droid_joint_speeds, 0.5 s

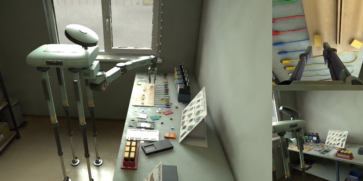R joints -71 93 86 41 91 94 129, 672 537 827, 0 0 -100, -99 16 0, 35. Torso joints 609. Base. Camera 639 -1603 1809, -6 89 -46, 100 6 0

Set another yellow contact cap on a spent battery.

[-0.13, -0.06, 0.02, 0.33, 0.01, -0.05, -0.20, 0.71, 0.000, 0.000, 0.000, 0.000]
